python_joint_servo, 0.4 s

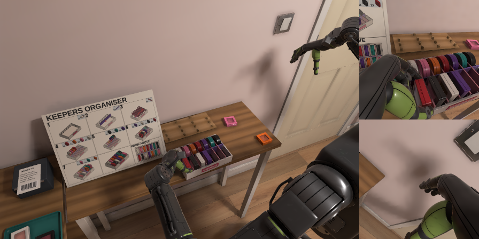R joints 72 65 -33 114 -107 102 -144, 450 -332 1078, 0 0 -100, 100 0 0, 96, tips 15 -12 123, 21 106 124, 4 106 125, -13 107 122, -28 104 102. L joints 5 57 -2 100 99 -59 7, 442 291 843, -12 -68 -72, -98 17 0, 37, tips 15 -11 124, 16 -81 126, 7 -45 63, -10 -43 56, -22 -42 51. Torso joints 354. Base. Camera -24 613 1621, 61 -39 -69, -54 -84 -1
right.servo_j([1.251, 1.127, -0.573, 1.983, -1.875, 1.784, -2.511])
right.gripper.move(0.096)
right.move_thumb(0.015, -0.012, 0.123)
right.move_index(0.021, 0.106, 0.124)
right.move_middle(0.004, 0.106, 0.125)
right.move_ring(-0.013, 0.107, 0.122)
right.move_little(-0.028, 0.104, 0.102)
left.servo_j([0.080, 1.003, -0.040, 1.751, 1.720, -1.031, 0.114])
left.gripper.move(0.037)
left.move_thumb(0.015, -0.011, 0.124)
left.move_index(0.016, -0.081, 0.126)
left.move_middle(0.007, -0.045, 0.063)
left.move_ring(-0.010, -0.043, 0.056)
left.move_little(-0.022, -0.042, 0.051)
torso.move(0.354)
base.move(0.000, 0.000, 0.000)

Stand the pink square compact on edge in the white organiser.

left.servo_j([0.095, 1.020, -0.033, 1.770, 1.723, -1.040, 0.144])
left.move_index(0.016, -0.082, 0.126)
left.move_middle(0.007, -0.043, 0.071)
left.move_ring(-0.010, -0.041, 0.061)
left.move_little(-0.021, -0.040, 0.055)
